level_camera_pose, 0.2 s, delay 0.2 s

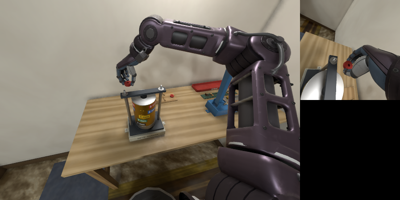R -89 218 346, 0 100 0, -96 0 30, 23, tips 13 22 104, 18 58 105, 4 59 105, -10 52 102, -23 54 92. Base. Head -20 42. Camera 501, 0 67 74, 100 0 0
R478554336500600500404500530023t500500500i500500500m500500500r500500500l500500500 B500500500 E500500

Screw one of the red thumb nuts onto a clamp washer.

R476551326500600499404500529009t501512497i500492498m500496499
